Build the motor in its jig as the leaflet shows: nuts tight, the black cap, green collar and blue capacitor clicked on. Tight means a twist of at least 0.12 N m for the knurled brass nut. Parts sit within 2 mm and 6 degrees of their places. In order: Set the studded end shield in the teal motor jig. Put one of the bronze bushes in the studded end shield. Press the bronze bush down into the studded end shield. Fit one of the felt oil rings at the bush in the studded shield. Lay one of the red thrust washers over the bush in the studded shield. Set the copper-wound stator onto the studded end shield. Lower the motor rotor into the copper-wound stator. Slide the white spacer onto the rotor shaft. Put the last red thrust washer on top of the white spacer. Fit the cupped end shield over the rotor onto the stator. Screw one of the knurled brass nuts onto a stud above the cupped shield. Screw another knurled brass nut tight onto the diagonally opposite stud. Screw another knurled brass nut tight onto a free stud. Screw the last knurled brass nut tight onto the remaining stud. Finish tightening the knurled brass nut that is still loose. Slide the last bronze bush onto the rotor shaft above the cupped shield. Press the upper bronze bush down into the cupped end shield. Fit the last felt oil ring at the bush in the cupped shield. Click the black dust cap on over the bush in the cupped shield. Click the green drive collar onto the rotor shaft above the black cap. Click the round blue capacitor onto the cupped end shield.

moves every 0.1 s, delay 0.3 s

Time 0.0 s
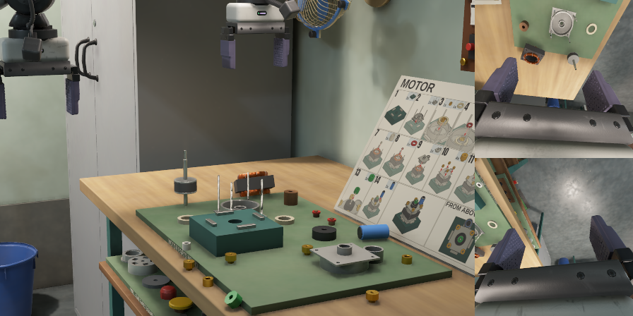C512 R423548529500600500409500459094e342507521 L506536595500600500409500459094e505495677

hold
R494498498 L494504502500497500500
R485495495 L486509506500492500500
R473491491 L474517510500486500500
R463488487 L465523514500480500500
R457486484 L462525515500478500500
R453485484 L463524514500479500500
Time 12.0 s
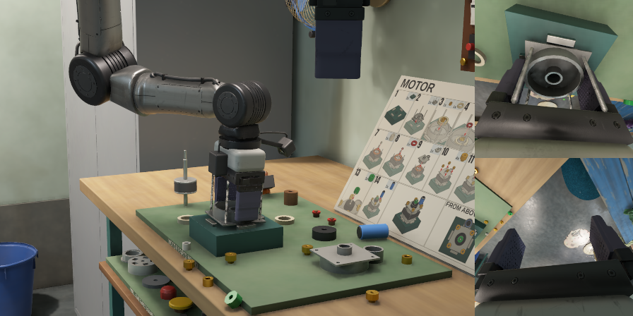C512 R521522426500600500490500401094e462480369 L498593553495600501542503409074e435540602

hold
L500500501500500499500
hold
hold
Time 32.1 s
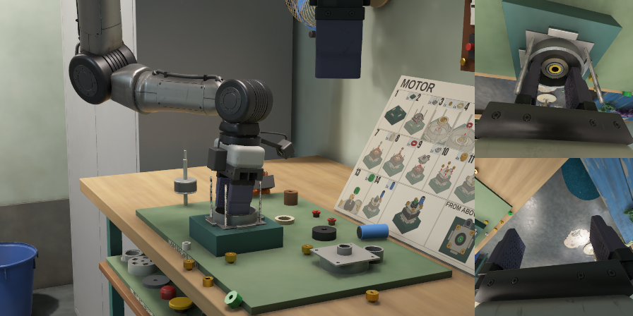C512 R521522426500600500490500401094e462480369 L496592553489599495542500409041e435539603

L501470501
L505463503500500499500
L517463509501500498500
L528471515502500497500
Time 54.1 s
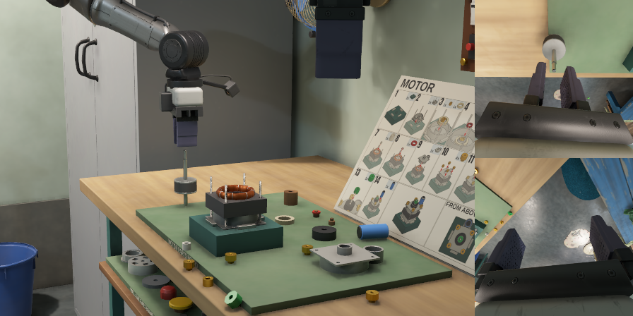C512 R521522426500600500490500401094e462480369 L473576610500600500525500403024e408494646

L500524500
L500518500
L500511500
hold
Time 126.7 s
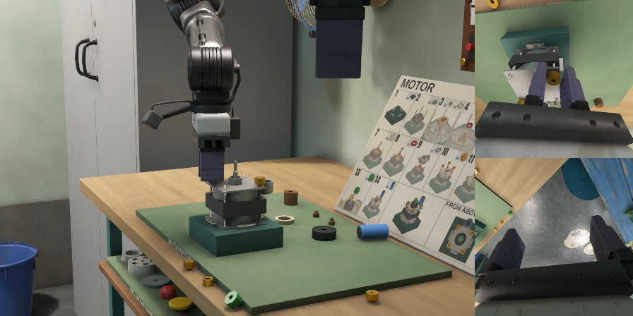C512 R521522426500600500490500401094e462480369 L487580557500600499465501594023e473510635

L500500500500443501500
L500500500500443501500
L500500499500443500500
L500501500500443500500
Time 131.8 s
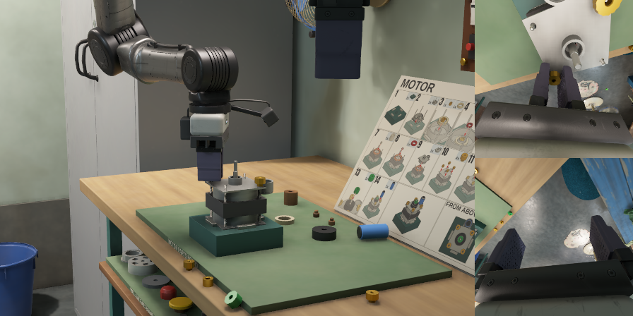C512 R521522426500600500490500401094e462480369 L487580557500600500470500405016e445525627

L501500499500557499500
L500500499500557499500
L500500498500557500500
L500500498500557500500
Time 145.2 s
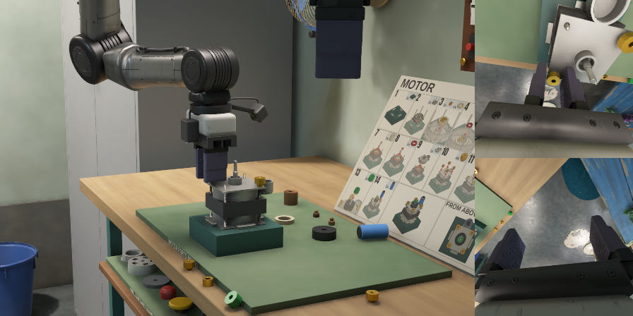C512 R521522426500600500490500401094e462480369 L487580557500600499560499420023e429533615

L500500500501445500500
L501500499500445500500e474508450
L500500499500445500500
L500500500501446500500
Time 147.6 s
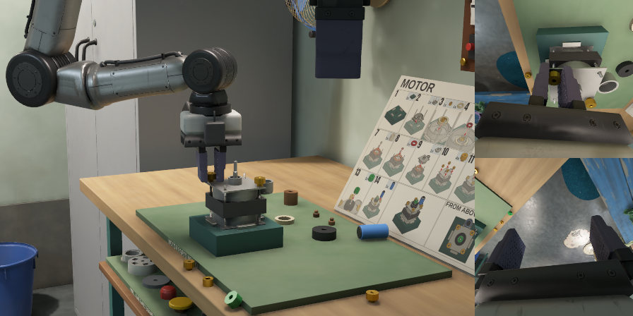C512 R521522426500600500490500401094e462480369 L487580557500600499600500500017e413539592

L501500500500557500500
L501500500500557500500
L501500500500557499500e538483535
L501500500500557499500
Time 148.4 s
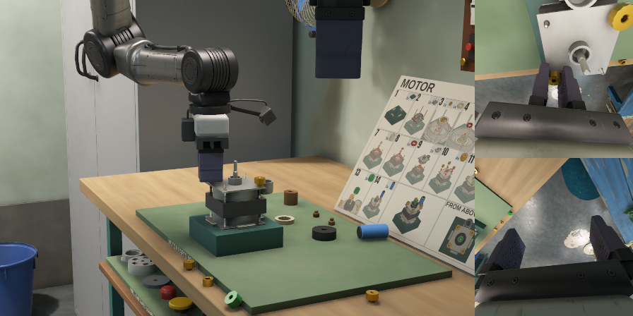C512 R521522426500600500490500401094e462480369 L487580557500600500501500400017e438529623

L501500499500557499500
L501500499500557500500
L500500499500557500500
L500500499500557500500
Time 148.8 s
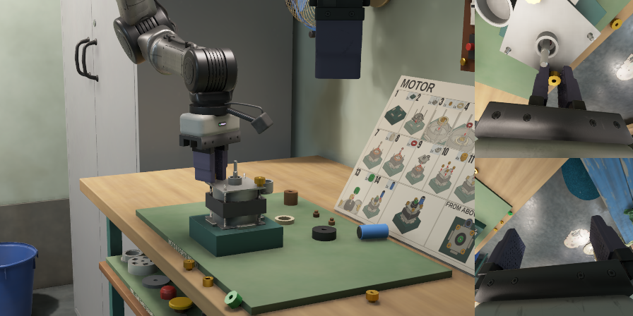C512 R521522426500600500490500401094e462480369 L487580557500600500420500440017e455521631

L500500499500557500500
L500500499500557499500
L500500499500557499500
L500500499500557500500
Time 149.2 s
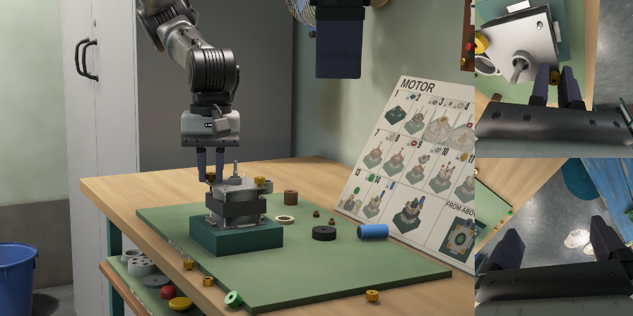C512 R521522426500600500490500401094e462480369 L487580557500600500400500509017e463516633

L500500499500557500500
L499500499500557500500
L499500499500557500500
L499500499500557500500
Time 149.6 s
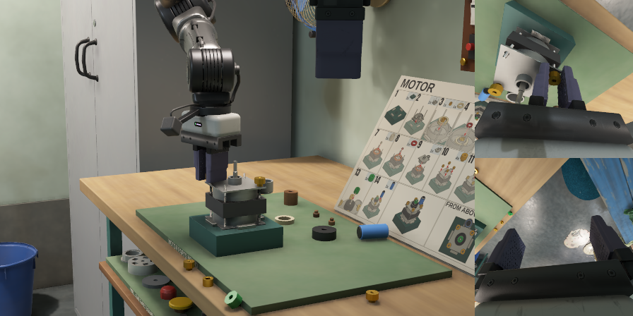C512 R521522426500600500490500401094e462480369 L487580557500600500440500580017e472512634

L499500500500558500500
L499500500500558500500
L501500499500557500500
L501500499500557500500
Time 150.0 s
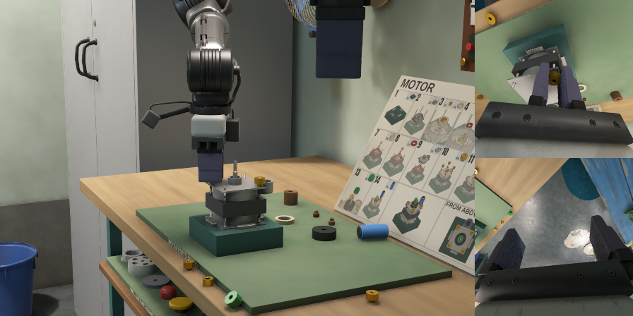C512 R521522426500600500490500401094e462480369 L487580557500600500518500598017e480507634

L500500499499554500500
L500500499499535500500
L499500499500514500500
hold
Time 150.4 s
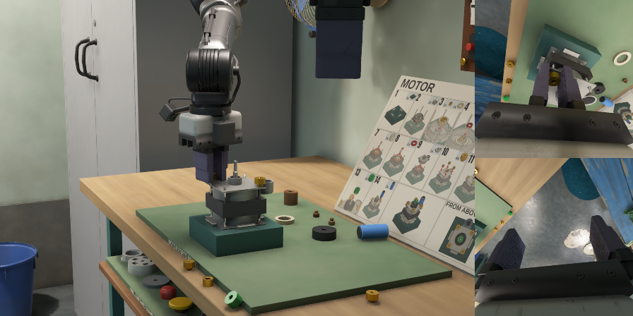C512 R521522426500600500490500401094e462480369 L487580557500600500584500553016e488502632

hold
L499500499500501500513
hold
hold
hold
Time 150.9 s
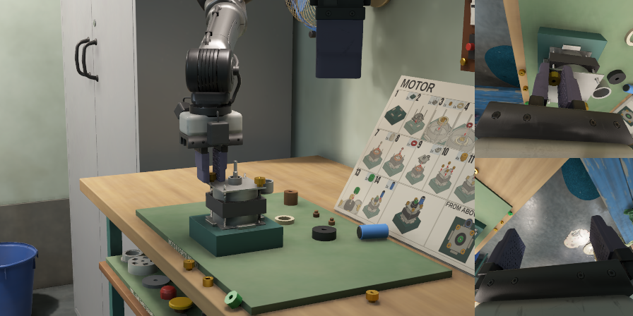C512 R521522426500600500490500401094e462480369 L487580557500600500594500535016e491500632

hold
hold
L501498501
L500491500
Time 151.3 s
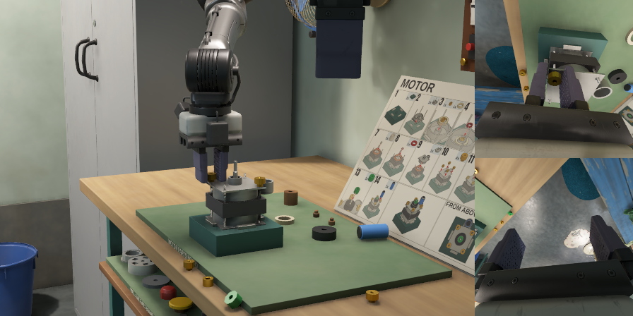C512 R521522426500600500490500401094e462480369 L487580557500600500594500534029e491500632

L501481500500497500500
L503469498500488500500
L506463494500477500500
L515469484500465500500
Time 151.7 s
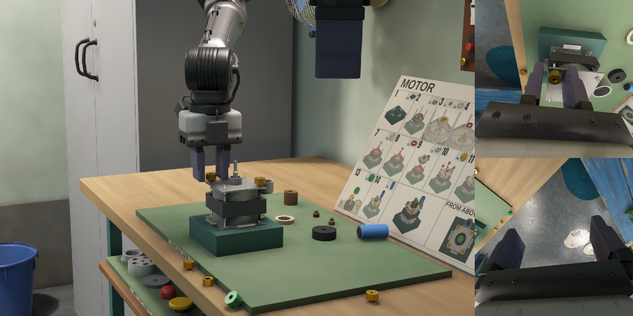C512 R521522426500600500490500401094e462480369 L487579557500600500594500534029e491500632

L525483474500456500500
L531500467500453500500
L531514466500453500500
L531521467500453500500
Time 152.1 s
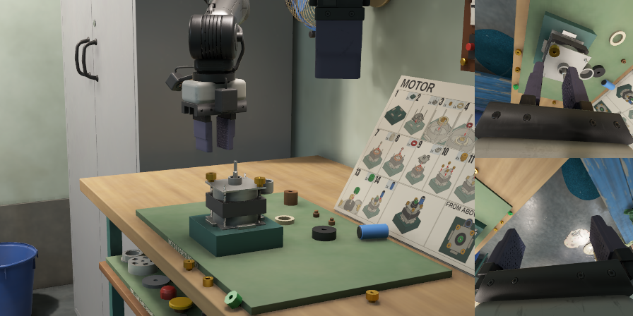C512 R521522426500600500490500401094e462480369 L490565554500600500579500561029e492497633

L531522468500453500500
L531522468500453500500
L531523468500453500500
L531523467500452499500
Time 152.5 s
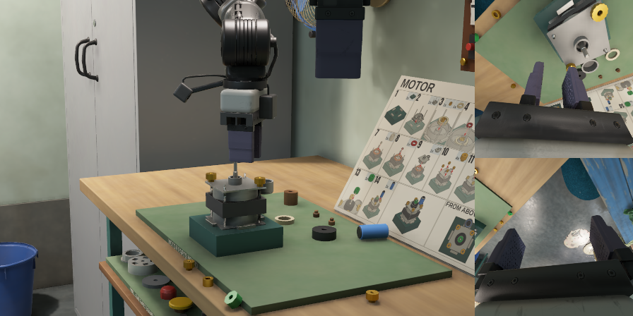C512 R521522426500600500490500401094e462480369 L505570539500600500514500599029e496511617

L531523467500452499500
L531522468500453499500
L532522468500453499500
L531522468500453499500
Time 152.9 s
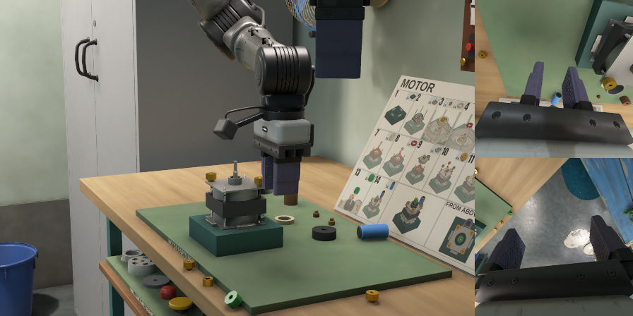C512 R521522426500600500490500401094e462480369 L518580525500600500447500585029e495522600

L531523467500453499500
L531523468500454499500
L530521469500455499500
L527519473500460499500
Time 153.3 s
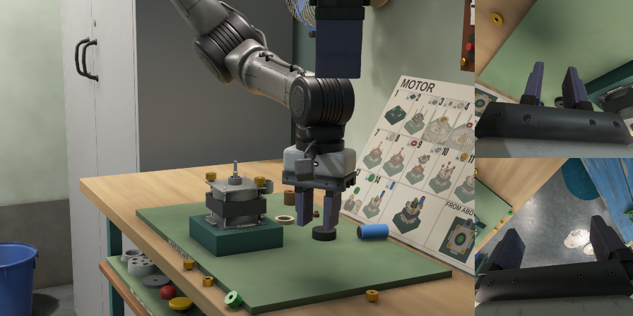C512 R521522426500600500490500401094e462480369 L529588513500600500408499539029e494528585

L522517478500467499500
L515516487500480499500
L508514493500492499500
L504509498500498499500
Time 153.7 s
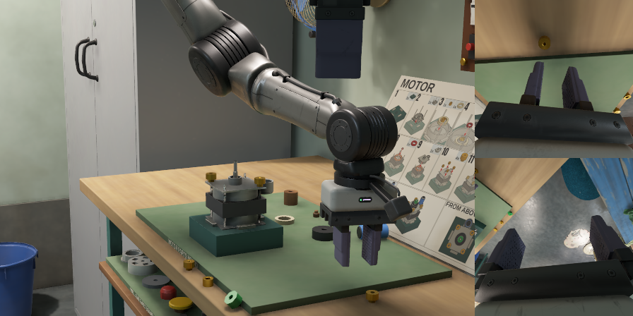C512 R521522426500600500490500401094e462480369 L541597500499600500403499476029e494529563

hold
hold
hold
L500506500
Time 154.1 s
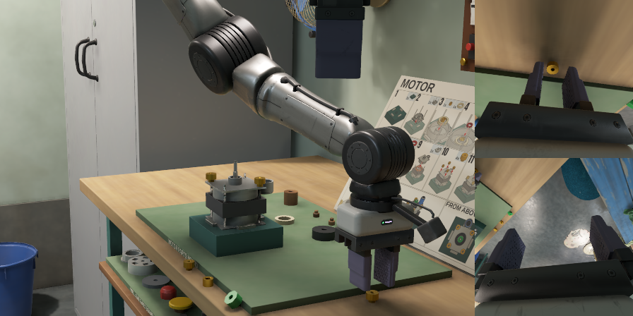C512 R521522426500600500490500401094e462480369 L545603496499600500409499458029e494527553

L500512500
L500513500
L501510500
hold
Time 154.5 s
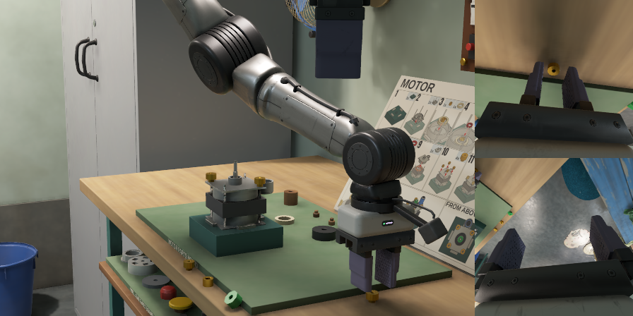C512 R521522426500600500490500401094e462480369 L545605496500600500409500458029e494527551

L500501500
hold
hold
hold
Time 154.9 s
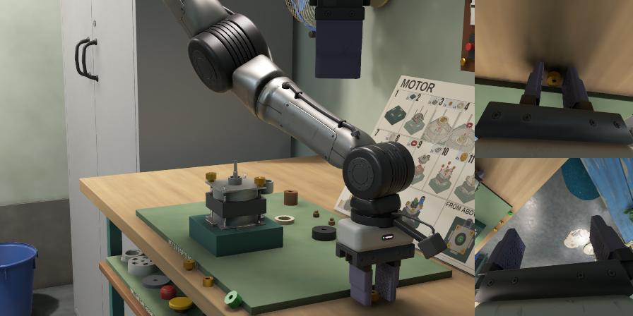C512 R521522426500600500490500401094e462480369 L546608496500600500409500458029e494526549

hold
L500501501
hold
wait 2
L500500500500500500479
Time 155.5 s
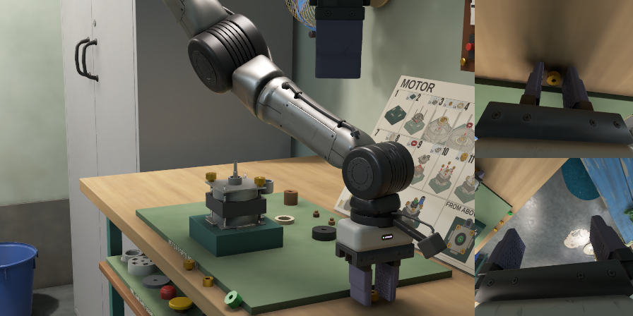C512 R521522426500600500490500401094e462480369 L546608496500600500409500458029e494527549

hold
hold
hold
hold
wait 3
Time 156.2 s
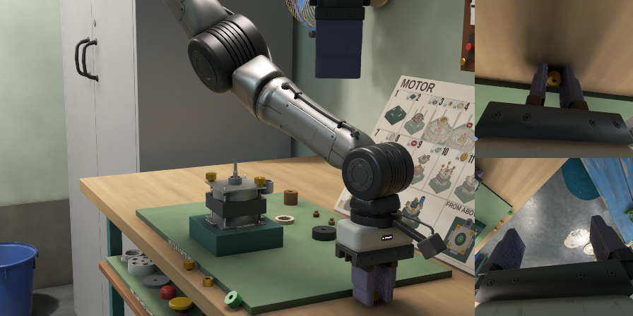C512 R521522426500600500490500401094e462480369 L545608496500600500409500458018e494527550

L499495501
L498487502
L495481508500491500500
L490477515500476500500
L484477524500463500500
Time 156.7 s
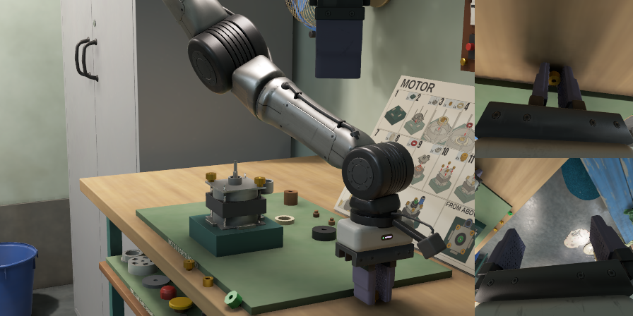C512 R521522426500600500490500401094e462480369 L545607496500600500409500458017e494527550

L481479529500456500500
L479481531500454501500e471517531
L479482531500453501500
L480482532500453500500
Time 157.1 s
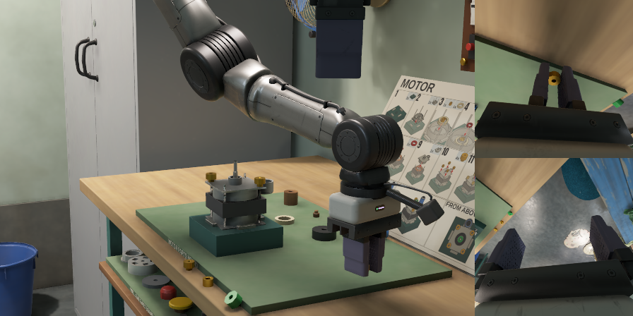C512 R521522426500600500490500401094e462480369 L540597504501600500431500427017e486534566

L479482532500453500500
L479482532500453501500
L479482531500453501500
L479482531501453500500
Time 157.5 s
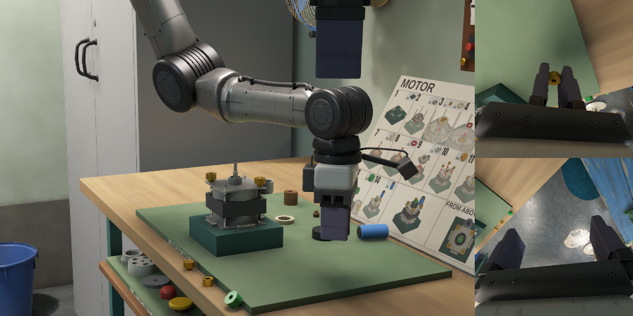C512 R521522426500600500490500401094e462480369 L532589517501600500492500400017e471540575

L479482531501453500500
L479482531500453500500
L479482531500453501500
L479482531500453501500e464502489
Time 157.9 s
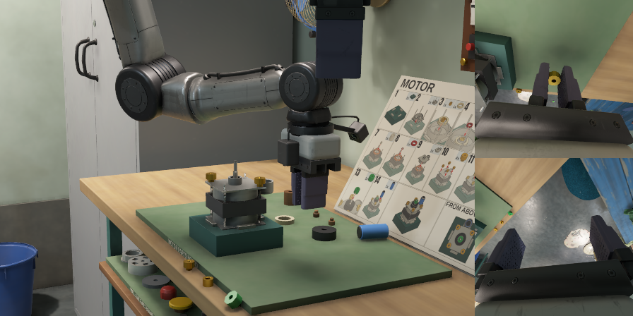C512 R521522426500600500490500401094e462480369 L523581530500600500556500417017e455545577

L480482531500453500500e466501487
L480482532501454500500
L478483531500454501500
L478488531500453501500
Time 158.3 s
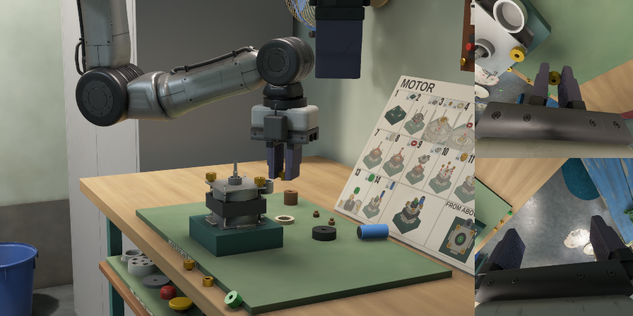C512 R521522426500600500490500401094e462480369 L515573543500600499596500471017e439546572

L479496532500453500500e472495474
L482507527501457500500e477494475
L488518518501462501500e483494474
L493523509500472501500
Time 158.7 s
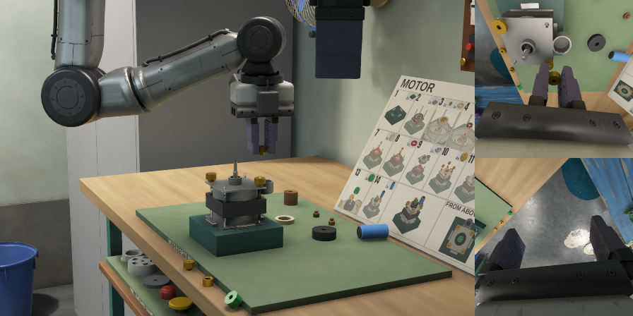C512 R521522426500600500490500401094e462480369 L507567555500600499596500530017e429545565

L497520503500487500500
L499513502
hold
hold
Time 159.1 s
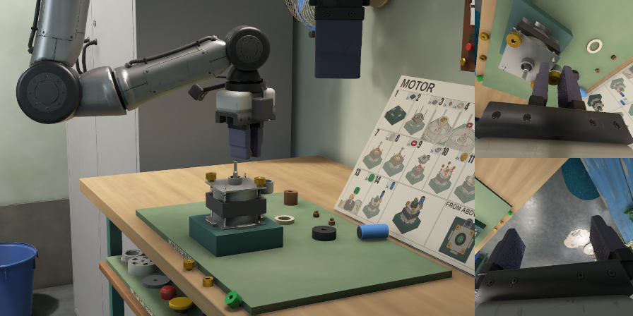C512 R521522426500600500490500401094e462480369 L501573563500600500566501575017e422543555

L500500499
hold
L500501499
L501503499
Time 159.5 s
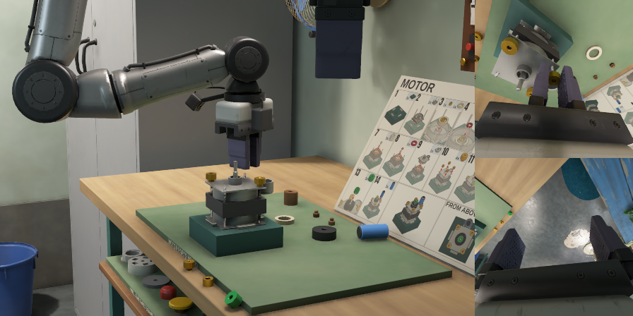C512 R521522426500600500490500401094e462480369 L501576564500600500564500576017e421542554

L501505499
L500506500
L500505500
L500505500
L500504500
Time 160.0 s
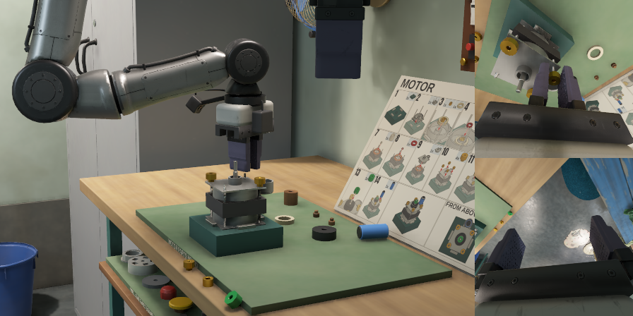C512 R521522426500600500490500401094e462480369 L501577563500600500565500576017e421542554

hold
L500501500
hold
hold
